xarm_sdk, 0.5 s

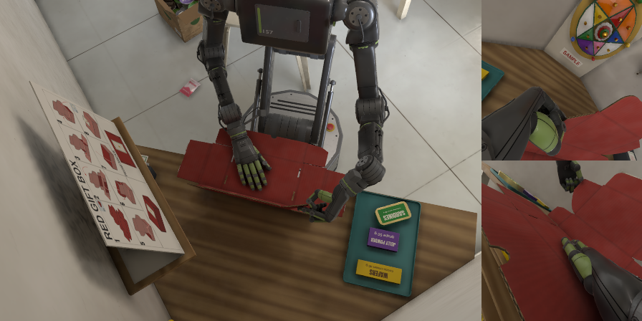R 434 -23 786, 33 27 -90, 77 48 43, 30, tips 56 104 74, 26 143 96, 4 154 101, -18 146 96, -40 122 84. L 603 169 1009, 13 -95 -29, -91 -23 35, 0, tips 21 -44 80, 17 -46 124, 6 -44 75, -10 -40 66, -22 -39 60. Base. Camera 1024 225 2315, -37 -19 -91, -25 96 -9
right.set_servo_cartesian([434.0, -22.6, 786.4, 154.7, -2.7, 123.4])
right.set_gripper_position(263)
right.move_thumb(55.6, 104.2, 74.0)
right.move_index(26.4, 143.5, 96.3)
right.move_middle(4.1, 154.2, 101.0)
right.move_ring(-18.0, 145.9, 96.3)
right.move_little(-40.0, 122.5, 83.9)
left.set_servo_cartesian([603.3, 168.8, 1008.5, 129.7, -63.1, -28.6])
left.set_gripper_position(0)
left.move_thumb(21.2, -44.1, 80.2)
left.move_index(17.4, -46.3, 123.9)
left.move_middle(6.0, -43.6, 74.5)
left.move_ring(-9.9, -40.1, 66.0)
left.move_little(-22.4, -38.8, 59.5)
base.move(0.0, 0.0, 0.0)

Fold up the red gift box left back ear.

right.set_servo_cartesian([430.0, -23.4, 770.3, 159.6, -3.8, 123.4])
right.set_gripper_position(130)
right.move_thumb(55.5, 104.2, 73.8)
right.move_index(26.6, 141.2, 99.6)
right.move_middle(4.3, 145.6, 110.0)
right.move_ring(-16.9, 136.5, 105.4)
right.move_little(-39.0, 120.5, 85.9)
left.set_servo_cartesian([498.2, 171.9, 1013.5, 156.3, -68.3, -67.3])
left.move_thumb(21.9, -45.3, 80.6)
left.move_index(16.3, -48.8, 125.1)
left.move_middle(6.0, -44.0, 74.7)
left.move_ring(-9.9, -40.1, 65.9)
left.move_little(-22.0, -39.1, 59.3)
